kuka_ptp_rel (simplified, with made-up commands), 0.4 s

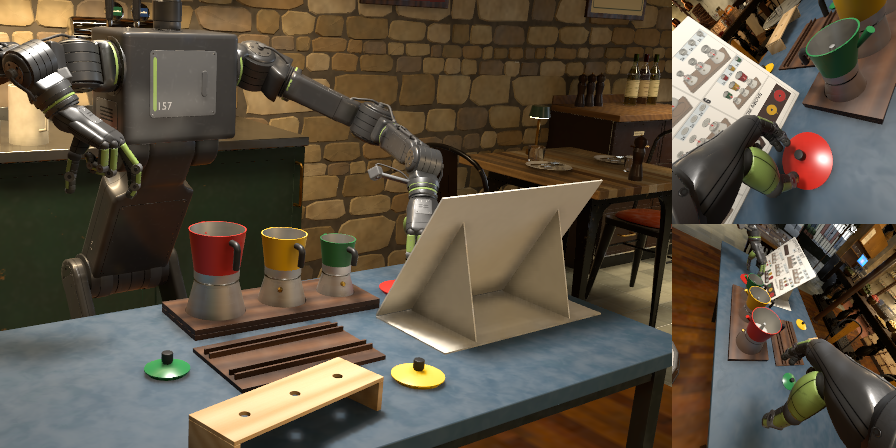R joints 107 80 -103 101 113 -61 -33, 453 -352 251, 0 0 -100, 64 77 0, 85, tips 15 -3 124, 24 96 125, 6 97 125, -10 40 66, -21 39 59. L joints 57 47 -64 74 82 -50 -22, 582 262 57, -1 0 -100, -77 64 1, 40, tips 15 -20 124, 24 -74 126, 6 -74 126, -10 -40 66, -21 -39 59. Torso joints 472. Base. Camera 1726 -921 567, -74 63 -26, 63 77 6

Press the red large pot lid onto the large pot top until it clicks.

R: GRIP(85.5)
L: PTP_REL {A1 -0.08, A2 -0.13, A3 -0.02, A4 -0.05, A5 -0.13, A6 0.09, A7 0.08}
L: GRIP(39.1)
